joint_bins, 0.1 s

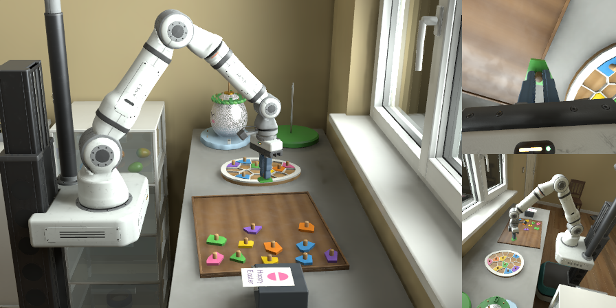R joints -16 29 108 0 43 -16, 547 138 85, 0 0 -100, -53 85 0, 11. Torso joints 409. Camera 407 -1610 809, 2 94 -35, 100 -2 0

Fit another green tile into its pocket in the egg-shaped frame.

120 130 124 129 130 109 0 128
